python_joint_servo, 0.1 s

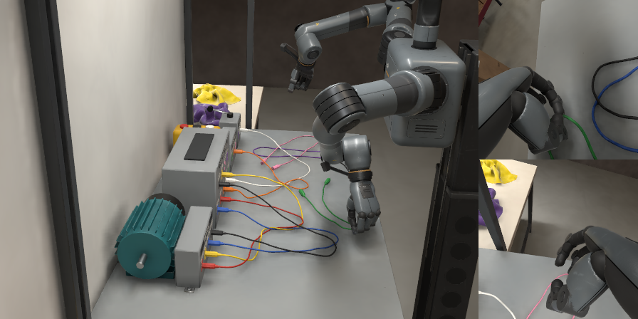R joints 95 121 -106 123 -113 80 -41, 409 -472 200, 36 6 -93, -29 -94 -17, 10, tips 17 28 108, 26 64 109, 6 44 75, -13 40 67. L joints 82 66 -121 139 -112 79 28, 211 230 34, 9 -13 -99, 41 -90 16, 0, tips 18 -38 108, 24 -49 110, 6 -46 63, -14 -43 56. Torso joints 728. Base. Camera 388 1640 847, 9 -91 -40, -99 -11 1
right.servo_j([1.659, 2.107, -1.858, 2.150, -1.980, 1.399, -0.710])
right.gripper.move(0.010)
right.move_thumb(0.017, 0.028, 0.108)
right.move_index(0.026, 0.064, 0.109)
right.move_middle(0.006, 0.044, 0.075)
right.move_ring(-0.013, 0.040, 0.067)
left.servo_j([1.425, 1.144, -2.103, 2.422, -1.949, 1.383, 0.491])
left.gripper.move(0.000)
left.move_thumb(0.018, -0.038, 0.108)
left.move_index(0.024, -0.049, 0.110)
left.move_middle(0.006, -0.046, 0.063)
left.move_ring(-0.014, -0.043, 0.056)
torso.move(0.728)
base.move(0.000, 0.000, 0.000)

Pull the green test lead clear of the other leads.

right.servo_j([1.662, 2.111, -1.854, 2.151, -1.978, 1.404, -0.714])
right.move_middle(0.006, 0.043, 0.075)
right.move_ring(-0.013, 0.041, 0.066)
left.servo_j([1.402, 1.147, -2.178, 2.411, -2.028, 1.357, 0.510])
left.move_thumb(0.021, -0.059, 0.094)
left.move_index(0.023, -0.029, 0.091)
torso.move(0.726)
